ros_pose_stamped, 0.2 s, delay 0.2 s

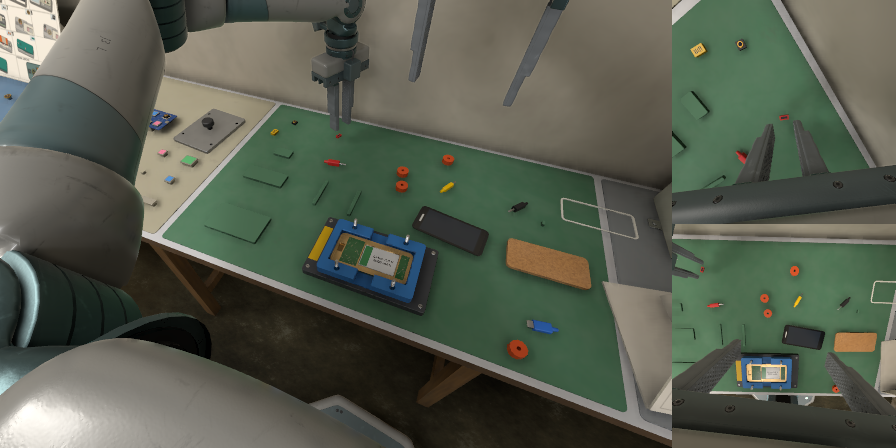R 596 92 279, 0 0 -100, 0 -100 0, 128. L 724 358 52, 0 -1 -100, 95 -31 0, 30. Base. Camera 122 38 513, 54 30 -79, 48 -88 0
right_pose: {position: {x: 0.5960, y: 0.0923, z: 0.2791}, orientation: {x: 1.000, y: 0.000, z: 0.000, w: 0.001}}
right_gripper: {position: 0.1280}
left_pose: {position: {x: 0.7239, y: 0.3578, z: 0.0516}, orientation: {x: 0.811, y: 0.586, z: -0.004, w: 0.001}}
left_gripper: {position: 0.0296}
base: {forward: 0.0000, left: 0.0000, turn_left: 0.000}

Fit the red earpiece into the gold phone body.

right_pose: {position: {x: 0.5961, y: 0.0925, z: 0.2788}, orientation: {x: 1.000, y: 0.000, z: -0.001, w: 0.000}}
left_pose: {position: {x: 0.7252, y: 0.3572, z: 0.0352}, orientation: {x: 0.811, y: 0.585, z: 0.000, w: 0.001}}
